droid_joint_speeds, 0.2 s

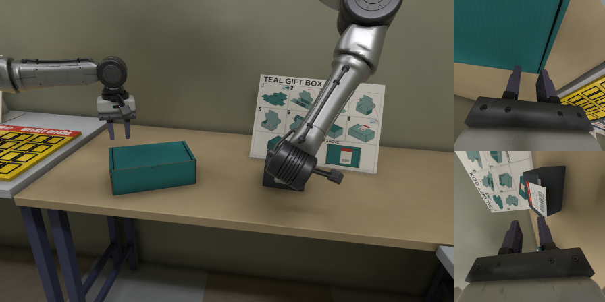R joints -54 42 -61 81 -98 -96 66, -145 -373 140, 88 -31 -37, -35 12 -93, 30. L joints -7 28 -81 122 -3 -93 94, 50 61 132, 0 0 -100, -22 98 0, 30. Torso joints 605. Base. Camera -771 -122 457, 90 -14 -42, -13 -99 5

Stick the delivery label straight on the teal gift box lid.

[0.05, -0.05, 0.01, -0.10, -0.02, -0.01, 0.04, 0.68, 0.00, 0.00, 0.00, 0.00, 0.00, 0.00, 0.00, 0.68, -0.001, 0.000, 0.000, 0.00]
